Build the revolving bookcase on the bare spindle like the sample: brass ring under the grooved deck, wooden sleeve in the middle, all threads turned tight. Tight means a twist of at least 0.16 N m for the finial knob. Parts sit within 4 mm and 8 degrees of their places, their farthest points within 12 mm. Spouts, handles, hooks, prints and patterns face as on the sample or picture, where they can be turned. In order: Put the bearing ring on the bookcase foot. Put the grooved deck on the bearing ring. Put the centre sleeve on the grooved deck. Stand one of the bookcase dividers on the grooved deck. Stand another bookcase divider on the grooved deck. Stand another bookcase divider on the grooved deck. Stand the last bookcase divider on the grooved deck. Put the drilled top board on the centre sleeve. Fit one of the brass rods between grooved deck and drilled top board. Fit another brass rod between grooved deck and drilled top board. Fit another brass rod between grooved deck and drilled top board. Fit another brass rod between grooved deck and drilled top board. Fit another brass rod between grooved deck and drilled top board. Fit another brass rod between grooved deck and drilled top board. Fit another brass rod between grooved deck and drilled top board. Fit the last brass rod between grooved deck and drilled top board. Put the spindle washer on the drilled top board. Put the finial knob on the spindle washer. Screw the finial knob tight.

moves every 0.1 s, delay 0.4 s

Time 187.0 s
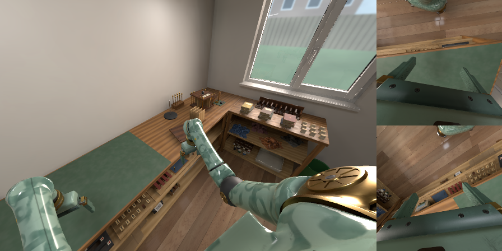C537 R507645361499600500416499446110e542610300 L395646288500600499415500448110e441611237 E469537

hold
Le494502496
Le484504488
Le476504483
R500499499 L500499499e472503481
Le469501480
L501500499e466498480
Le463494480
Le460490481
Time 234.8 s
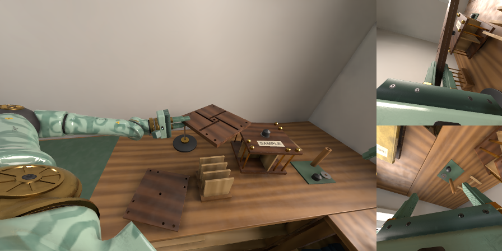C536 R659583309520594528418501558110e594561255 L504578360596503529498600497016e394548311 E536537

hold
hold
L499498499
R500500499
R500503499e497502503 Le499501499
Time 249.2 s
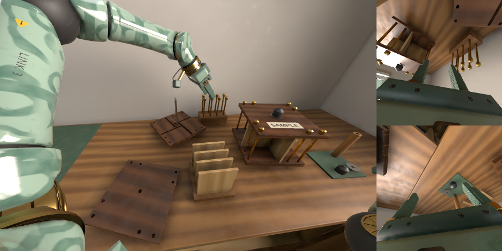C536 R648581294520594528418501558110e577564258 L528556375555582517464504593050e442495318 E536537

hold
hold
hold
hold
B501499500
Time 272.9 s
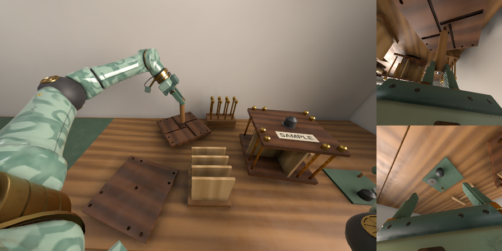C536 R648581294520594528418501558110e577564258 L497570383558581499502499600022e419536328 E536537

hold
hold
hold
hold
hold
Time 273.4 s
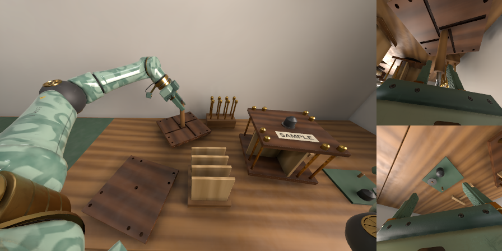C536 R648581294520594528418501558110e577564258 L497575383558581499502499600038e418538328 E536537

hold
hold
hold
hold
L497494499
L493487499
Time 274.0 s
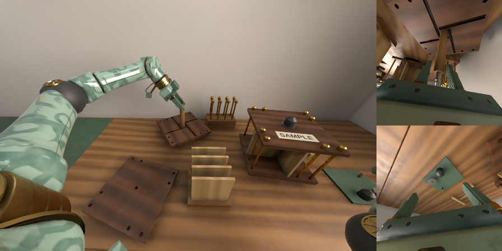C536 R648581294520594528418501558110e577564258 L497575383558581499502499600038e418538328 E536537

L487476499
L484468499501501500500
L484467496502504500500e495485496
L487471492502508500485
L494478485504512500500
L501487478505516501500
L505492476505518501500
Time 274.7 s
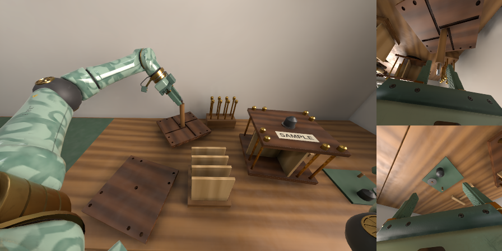C536 R648581294520594528418501558110e577564258 L492567383558581499503499600038e416535327 E536537

L505494476506518500500
L505496477506519500500
L505498478506519500500
L507498478505519500500
L507498477505518500500
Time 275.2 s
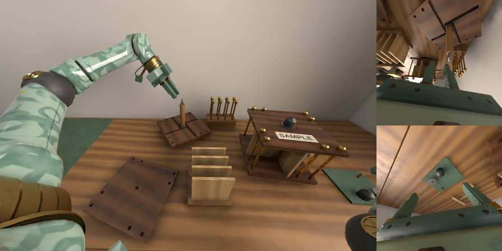C536 R649582295520594528418501558110e577565258 L491557375556582492526492596023e414532326 E536537

L506498478506518500500
L506498478506519500500
L506499478506519500500
L506499478505519500500
L506499478505518499500
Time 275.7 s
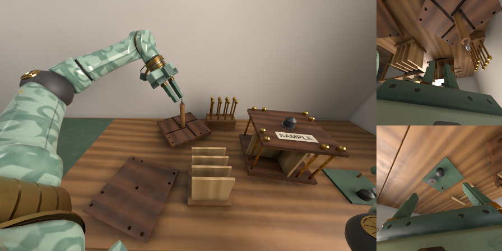C536 R649582295520594528418501558110e577565258 L494556364552584482556482581023e414531326 E536537

L506499478506518499500
L506500478506519500500
L506499478506519500500
L507500479505518500500
Re500500501 L506500479505518500500e507492501
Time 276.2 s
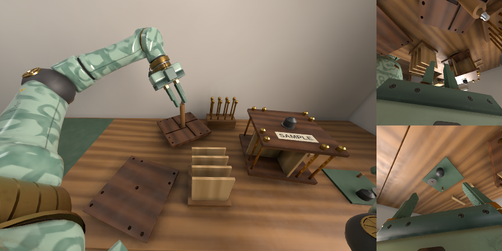C536 R649582295520594528418501558110e577565258 L497556352545586475579475555023e416530326 E536537

L506500479506519500500
L506499479506519500500
L506500479506518500500
L506500479506518500500
L506500479506518500500
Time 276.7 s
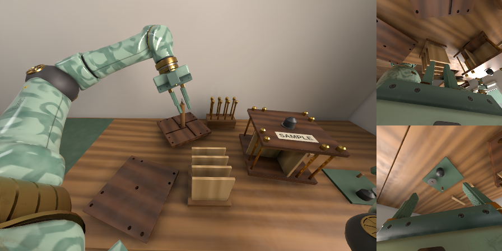C536 R649582295520594528418501558110e577564258 L501556341536589470593471523023e419528327 E536537

L506500480505519500500
L506500480505519500500
L506500480506518500500
L506501479506518500500
L506501480506518500500
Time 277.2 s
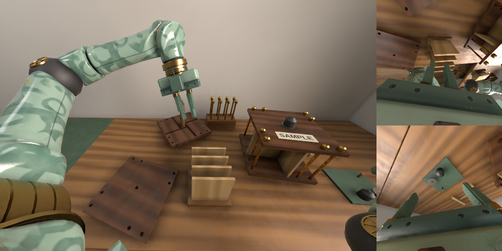C536 R649582294520594528418501558110e577564258 L504556331525592470595470487023e423525328 E536537

L507501480506519500500
L507501480506519500500
L506501480505518500500
L506502481505518500500
L506502481505518500500
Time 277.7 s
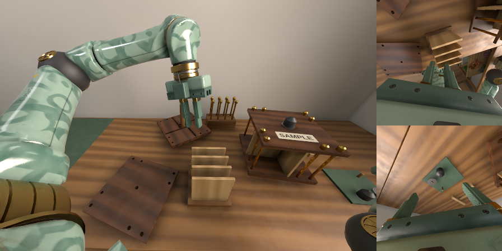C536 R649582294520594528418501558110e577564258 L508557320515595473584474453023e429521329 E536537

L507502481506519500500e514489499
L507502480506519499500
L507503480506518499500
L506505481505518500500
L507505482506518500500
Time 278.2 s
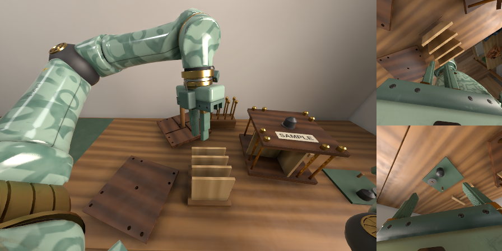C536 R649582294520594528418501558110e577564258 L511558310507598479564480426023e437518330 E536537

L507507483506518500500
L506509483506519500500
L505514485505518500500
L504518488505517500500
L502523493504514500500
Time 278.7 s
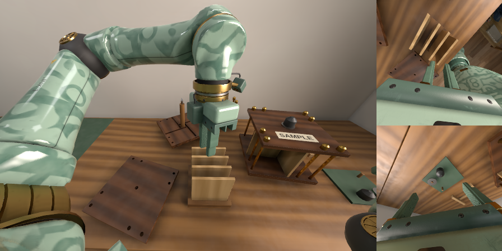C536 R649582294520594528418501558110e577564258 L515560300501599489535489407023e446513329 E536537

L501525497503511499500
L500521499502506500500
L500514499501503500500
L500506499
hold
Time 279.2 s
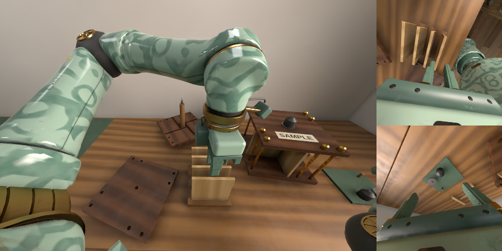C536 R649582294520594528418501558110e577564258 L518568294499600499504499400023e454513329 E536537

hold
hold
hold
L500503501500499500500
L501508501
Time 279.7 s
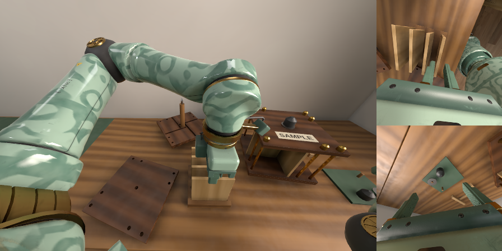C536 R649582294520594528418501558110e577564258 L518575294499600500498500400023e456516331 E536537

L502513502500499499500
L502517501
L501523500
L500528500
L499531500
L499530500
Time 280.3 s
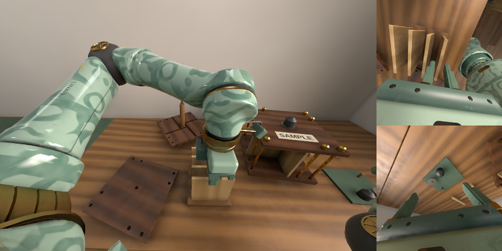C536 R649582294520594528418501558110e577564258 L519579294500600500499500400023e456518331 E536537

L500524499
L500518499
L499513499
L499509500
L500504500
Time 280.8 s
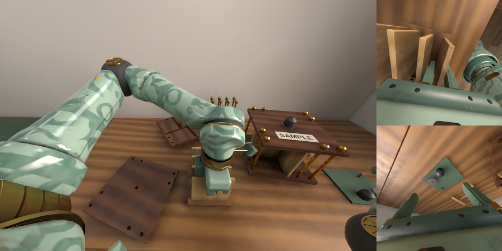C536 R649582294520594528418501558110e577564258 L519593295500600500499500400023e459526333 E536537

hold
hold
L499499499501500500478
hold
L500499500500500500500
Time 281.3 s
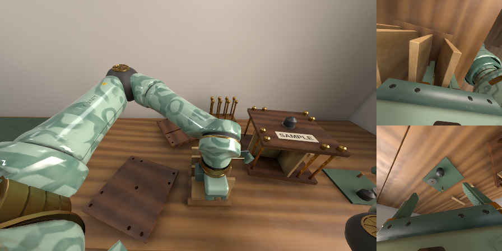C536 R649582294520594528418501558110e577564258 L519600294500600500499500400023e460530334 E536537

L500500500
hold
hold
L500493500
L499485500
L498477499500501500500e496484497
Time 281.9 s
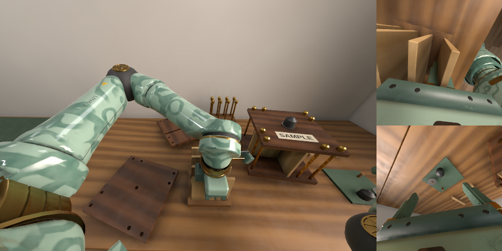C536 R649582294520594528418501558110e577564258 L519600294500600500499500400008e460530334 E536537

L496473498500502500500e494480496
L491464499499505500500
L485455500498508501500
L482449503498511501500
L483448506498511500500
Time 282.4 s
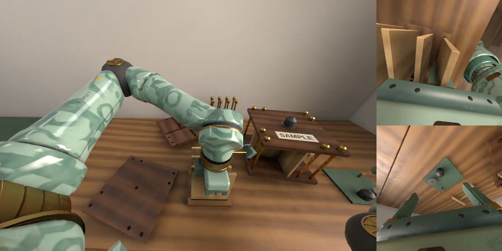C536 R648581294520594528418501558110e577564258 L518593294500600500498500400008e458526333 E536537

L484454511498510500500
L485462517499510500500
L484474529500511500500
L482485541500512500500
L481494549500513500500
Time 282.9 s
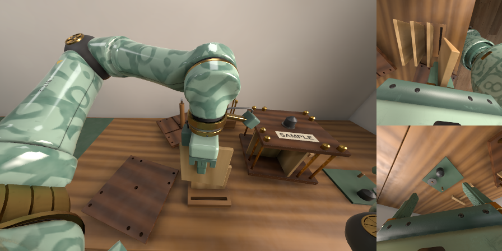C536 R648581294520594528418500558110e577564258 L511568296500600497482497402008e447514330 E536537

L482498553501514500500
L483503554502514500500
L484507555502513500500
L483511555501512500500
L483513554501512500500
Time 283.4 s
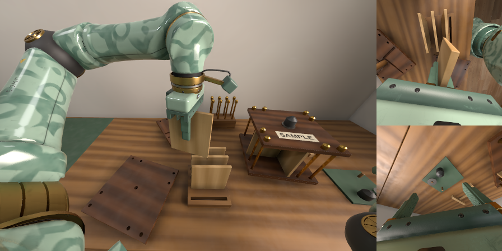C536 R648581294520594528418501558110e577564258 L502559315500600496462496408008e431512327 E536537

L485517552502512500500e495507501
L487521552502512500500e500505502
L488524551502512500500
L487524551502513500500
L485519551502512500500
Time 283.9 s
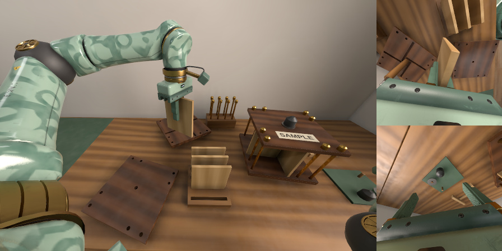C536 R648581294520594528418501558110e577564258 L493564343500600497441498419008e424517326 E536537

L484515551502510500500
L486517549502511500500
L489521547502512500500
L490519542501511501500
L491514535502509501500
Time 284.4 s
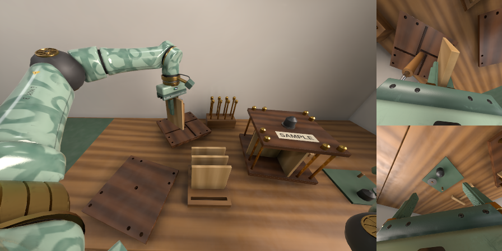C536 R648581294520594528418501558110e577564258 L486575370500600498425499434008e426521328 E536537

L496510522502506500500
L502508512501504500500
L507506504
L508505499
L505502498
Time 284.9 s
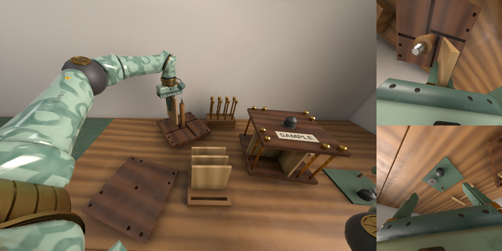C536 R648581294520594528418501558110e577564258 L480583391500600500414499448008e437525332 E536537

hold
hold
L500500499
hold
hold
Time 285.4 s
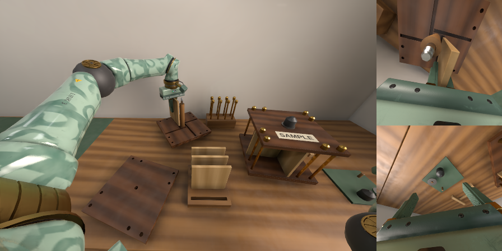C536 R648581294520594528418501558110e577564258 L483586392500600500413500450008e441527333 E536537

hold
L501500499501500500500
L502502500501500501500
L502503500501500501500
L502504499502500501500
L501504499
L500504499
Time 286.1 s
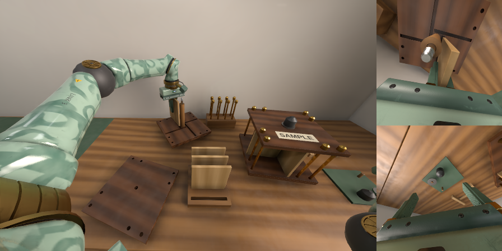C536 R648581294520594528418501558110e577564258 L484586392499600500413500450008e441527333 E536537

L501503498
L501502498499500500500
L500503498
L500505499499500499500
L499506500499500499500
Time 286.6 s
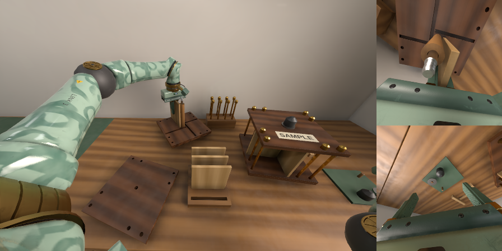C536 R648581294520594528418501558110e577564258 L484589392498600503413500450008e441528334 E536537

L499508500
L500507500499500500500
hold
hold
hold
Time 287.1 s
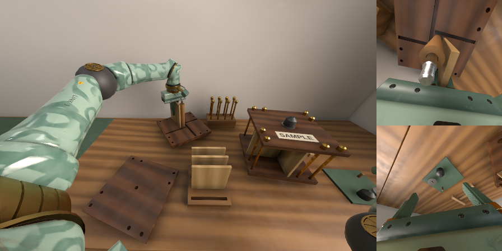C536 R649581294520594528418501558110e577564258 L485591392499600501413500450008e441529334 E536537

L500503499500500500514
L500500499
L500493500
L499484500
L499473499
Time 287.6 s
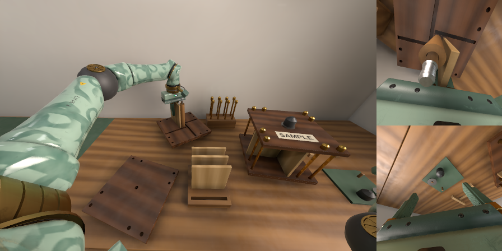C536 R649582294520594528418501558110e577564258 L485591392499600500413499450008e442530334 E536537

L500465499
L500460499
L500458499
L500458499
L501460496500498500500
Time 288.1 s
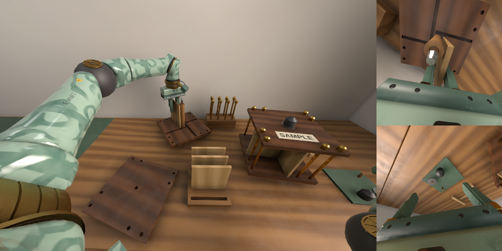C536 R648581294520594528418501558110e577564258 L485584392499600500413500450022e442527333 E536537

L506467485500495500500
L511475472500492501500
L516484459500488501500
L519490451500485500500
L521495447500484499500
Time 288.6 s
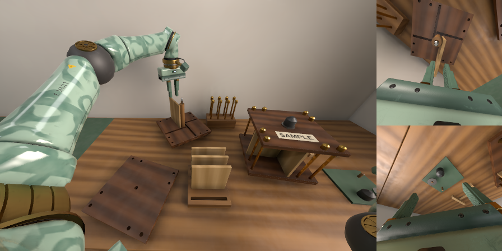C536 R648581294520594528418501558110e577564258 L485563391500600500414500448022e445517331 E536537

L521497447499483499500
L521498447499483500500
L521499447499483500500
L522500446499483499500
L522500446499483499500
